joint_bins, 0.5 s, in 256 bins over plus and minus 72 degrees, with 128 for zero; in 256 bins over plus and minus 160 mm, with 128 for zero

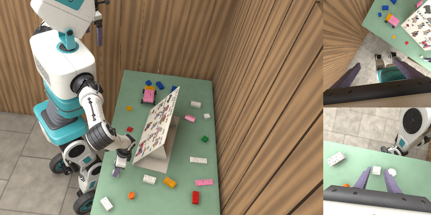R joints 52 118 -111 133 -106 45 -126, 69 -423 787, -17 13 -98, 62 78 0, 50. L joints 112 35 -60 118 -51 115 -82, 272 138 1195, 0 0 -100, 0 -100 0, 128. Torso joints 383. Base. Camera -354 -1126 2182, 47 49 -74, 79 -60 11

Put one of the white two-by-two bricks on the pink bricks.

128 120 123 122 123 122 132 99 128 128 128 128 128 128 128 255 128 128 128 128
